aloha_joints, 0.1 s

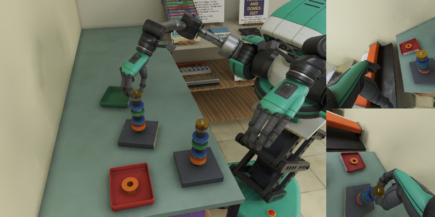R joints 141 52 -109 84 -84 68 -153, 638 -263 214, 1 1 -100, 99 11 1, 28, tips 15 26 124, 24 69 125, 6 69 125, -10 40 64, -21 39 57. L joints 106 39 -44 102 66 -115 47, 530 172 281, 0 0 -100, -100 0 0, 96, tips 15 12 123, 21 -106 124, 4 -106 125, -13 -107 122, -28 -104 102. Torso joints 153. Base. Camera 1006 396 691, -48 -65 -59, -80 60 -1
[1.843, 0.676, -0.765, 1.781, 1.145, -2.008, 0.814, 1.00, 0.015, 0.012, 0.123, 0.021, -0.106, 0.124, 0.004, -0.106, 0.125, -0.013, -0.107, 0.122, -0.028, -0.104, 0.102, 2.469, 0.900, -1.911, 1.474, -1.473, 1.192, -2.678, 0.29, 0.015, 0.026, 0.124, 0.024, 0.069, 0.125, 0.006, 0.069, 0.125, -0.010, 0.040, 0.064, -0.021, 0.039, 0.057, 0.153, 0.000, 0.000, 0.000]

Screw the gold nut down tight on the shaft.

[1.843, 0.675, -0.766, 1.781, 1.145, -2.008, 0.814, 1.00, 0.015, 0.012, 0.123, 0.021, -0.106, 0.124, 0.004, -0.106, 0.125, -0.013, -0.107, 0.122, -0.028, -0.104, 0.102, 2.469, 0.899, -1.911, 1.471, -1.475, 1.194, -2.675, 0.14, 0.021, 0.071, 0.101, 0.021, 0.044, 0.116, 0.005, 0.046, 0.114, -0.010, 0.040, 0.061, -0.020, 0.040, 0.055, 0.154, 0.000, 0.000, 0.000]
